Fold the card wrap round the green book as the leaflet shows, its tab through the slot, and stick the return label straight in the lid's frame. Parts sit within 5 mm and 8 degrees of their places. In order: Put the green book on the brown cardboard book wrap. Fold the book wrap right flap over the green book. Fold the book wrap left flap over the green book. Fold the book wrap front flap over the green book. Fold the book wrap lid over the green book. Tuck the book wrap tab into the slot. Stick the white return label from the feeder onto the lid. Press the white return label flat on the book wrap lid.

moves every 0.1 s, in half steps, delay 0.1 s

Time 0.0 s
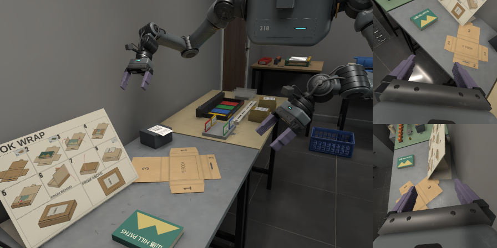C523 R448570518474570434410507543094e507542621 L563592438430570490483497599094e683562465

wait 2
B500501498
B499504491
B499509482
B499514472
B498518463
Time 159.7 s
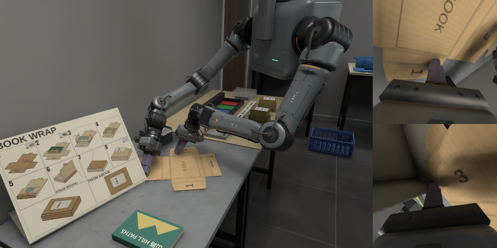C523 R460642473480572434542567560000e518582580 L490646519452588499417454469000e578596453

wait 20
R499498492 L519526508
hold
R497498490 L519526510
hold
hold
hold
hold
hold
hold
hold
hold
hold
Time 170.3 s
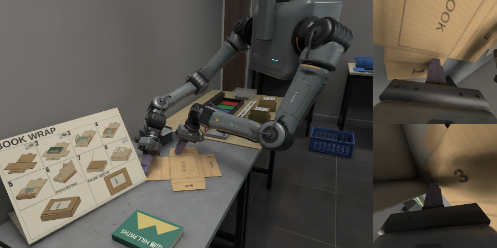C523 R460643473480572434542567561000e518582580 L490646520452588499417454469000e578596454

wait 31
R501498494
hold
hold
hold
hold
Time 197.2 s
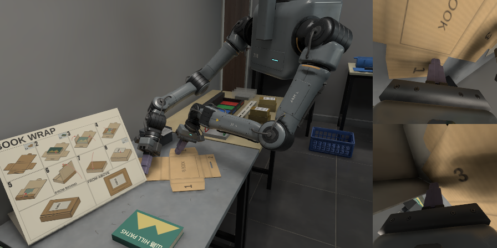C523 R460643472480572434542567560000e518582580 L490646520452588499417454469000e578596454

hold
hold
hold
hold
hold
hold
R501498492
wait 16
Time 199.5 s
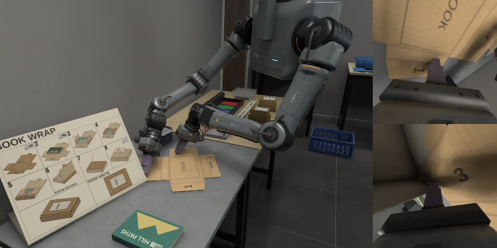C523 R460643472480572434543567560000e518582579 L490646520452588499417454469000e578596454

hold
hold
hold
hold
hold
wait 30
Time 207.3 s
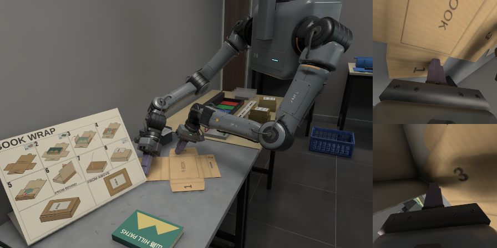C523 R460643472480572434543567560000e518582579 L490646520452588499417454469000e578596454

hold
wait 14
R501496494
hold
hold
R501498492
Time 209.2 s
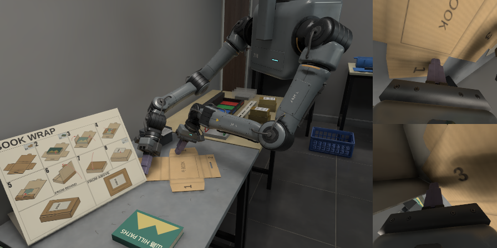C523 R460643472480572434543567560000e518582579 L490646520452588499417454469000e578596454

hold
hold
hold
hold
hold
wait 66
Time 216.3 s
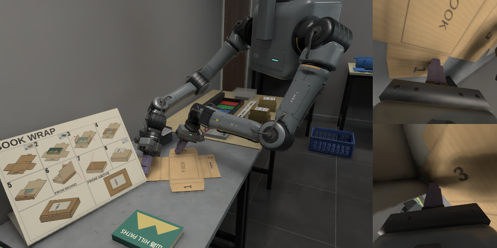C523 R460643472480572434543567560000e518582579 L490646520452588499417454469000e578596454

hold
hold
hold
hold
hold
hold
hold
hold
hold
hold
hold
hold
hold
hold
hold
hold
hold
hold
hold
hold
hold
hold
hold
hold
hold
hold
hold
hold
hold
hold
hold
hold
hold
L519526506
R501498492
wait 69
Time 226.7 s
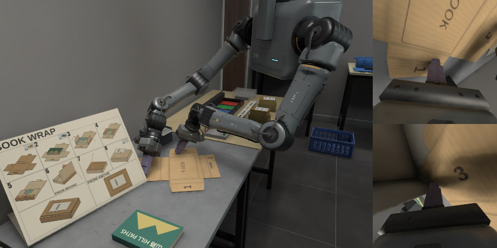C523 R460643471480572434542567560000e518582579 L491646520452588499417454469000e578596453

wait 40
R501496492
L519526504
hold
hold
hold
hold
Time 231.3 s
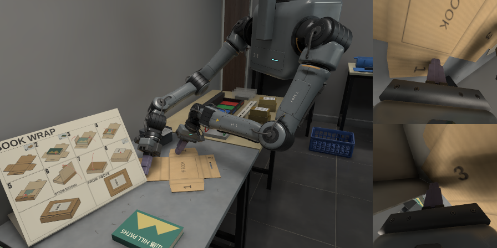C523 R460643471480572434543567560000e518582579 L491646520452588499417454469000e578596453

hold
hold
hold
hold
hold
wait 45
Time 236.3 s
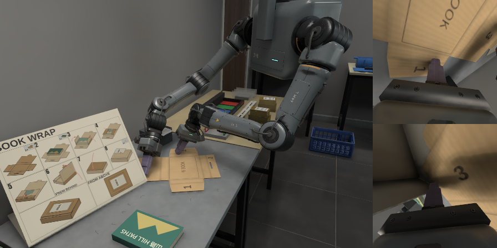C523 R460643471480572434543567561000e518582579 L491646520452588499417454469000e578596453

hold
hold
hold
hold
hold
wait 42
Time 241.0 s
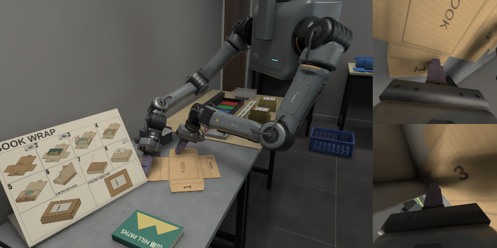C523 R460643471480572434543567561000e518582579 L491646520452588499417454469000e578596453

hold
hold
hold
hold
hold
hold
R501496490 L517526504
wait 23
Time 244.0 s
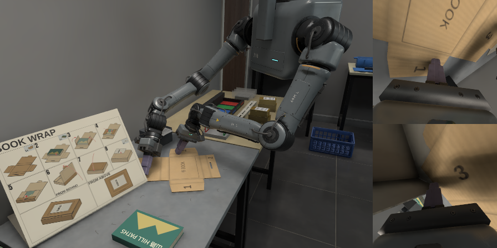C523 R461643471480572434543567561000e518582578 L491646520452588499417454469000e578596454

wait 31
L517524504
hold
hold
hold
hold
hold
hold
hold
hold
hold
hold
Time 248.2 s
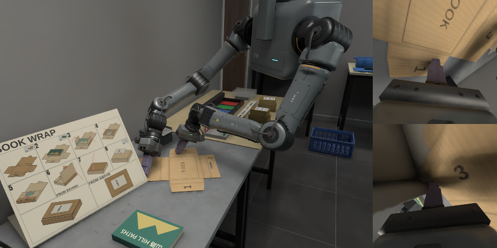C523 R461643471480572434543567561000e518582578 L491646520452588499417454469000e578596454

hold
hold
hold
hold
hold
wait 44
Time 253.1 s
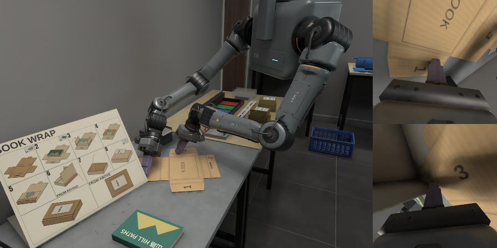C523 R461643471480572434543567561000e518582578 L491646520452588499417454469000e578596454

hold
hold
hold
hold
hold
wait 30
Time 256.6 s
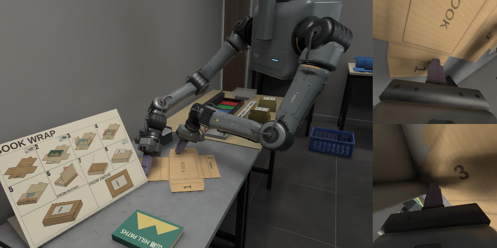C523 R461643471480572434543567561000e518582578 L491646520452588499417454469000e578596454

hold
hold
hold
hold
R501496490
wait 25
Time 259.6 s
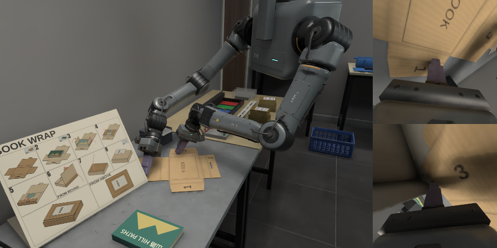C523 R461643471480572434543567561000e518582578 L491646520452588499416455469000e578597454

hold
hold
hold
hold
hold
hold
hold
hold
hold
hold
hold
hold
hold
R499496492
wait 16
R499496490
hold
hold
hold
hold
hold
hold
hold
hold
hold
hold
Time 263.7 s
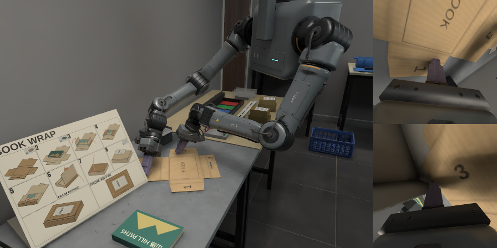C523 R461643471480572434542567561000e518582578 L491646520452588499416455469000e578597454

hold
hold
hold
hold
hold
hold
hold
hold
hold
hold
hold
hold
R499496490
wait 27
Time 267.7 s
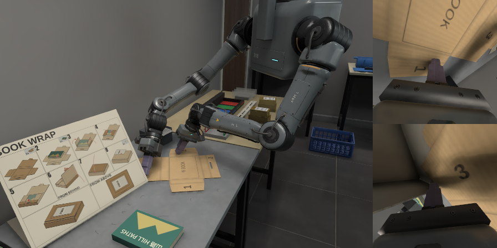C523 R461643471480572434542567561000e518582578 L491646520452588499416455469000e578597454

hold
hold
hold
hold
R501496490
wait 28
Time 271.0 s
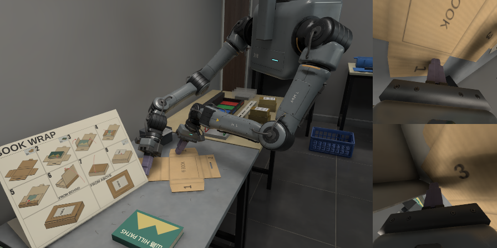C523 R461643471480572434542567561000e518582578 L491646520453588499416455469000e578597454

hold
hold
hold
hold
hold
hold
hold
hold
hold
hold
hold
hold
hold
hold
hold
hold
hold
hold
hold
hold
hold
hold
hold
hold
hold
R501496490
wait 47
R501496490
hold
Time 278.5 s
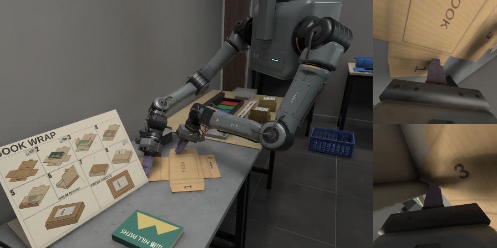C523 R461643470480572434543567561000e518582578 L491646520453588499416455469000e578597454

R503500494
hold
hold
hold
hold
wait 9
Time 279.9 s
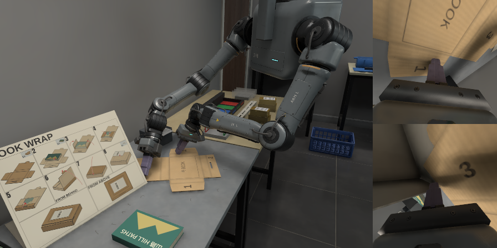C523 R461642469479571433542568560000e518582577 L491646520453588499416455469000e578597454

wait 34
R510504503
R513504505
hold
hold
R504504502
hold
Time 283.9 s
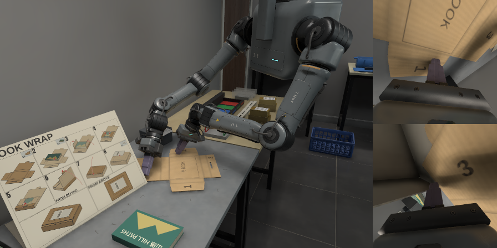C523 R461642469479571433542568560000e518583578 L491646520453588499416455469000e578597454

R509500505 L514522503
R518492518502500500500 L512512501
R527492527510500499500 L512506501
R531498527524500500500 L510502499
R528502517534500501500 L506502499
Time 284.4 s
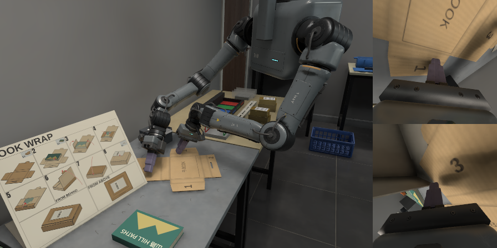C523 R466641474479577440543563565000e518583582 L492646520454589500416456469000e579597455

R521506512538500500500
R517512510534500501500
R513518507522500500500
R506524503512500499500
R502526502
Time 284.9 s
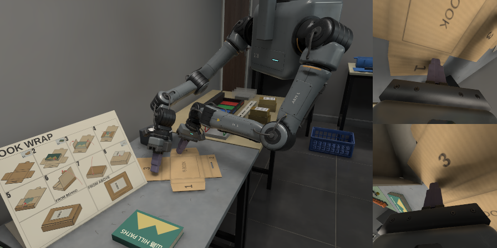C523 R470645476479589460543545579000e516580574 L492646520454589500415456469000e579597455

R504520502502502500500 L506504499500502500500
R511510507500508500500 L520502500500506500500
R515508511500512500500 L532504499500510498500
R520508514500512500500 L538504502500512498500
R520508516500512498500 L538504502500512500500
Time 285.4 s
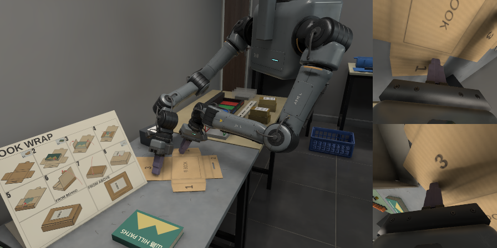C523 R472646478475589462548545576000e518582576 L497646520454589503414456475000e583598452

R518508516500512498500 L536504500500512500500
R518508514502512498500 L536504500500514498500
R520508514502512498500 L536504500500514498500
R520508514500514500500 L536504500500512500500
R520508516500514500500 L536504500500512500500
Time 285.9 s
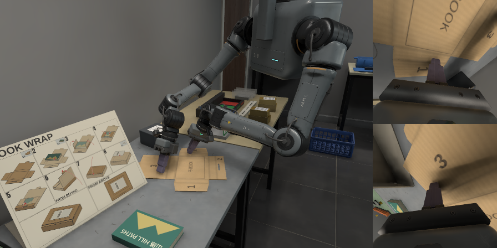C523 R476646481471589465556545569000e521585579 L506646520455589508411456485000e589599447

R520508516500512498500 L536504500500512498500
R520508516502512498500 L536504500500512498500
R520504516502512498500 L534502501500512498500
R519498512500510500500 L532496499500510498500
R513488509500508500500 L522486500500508500500
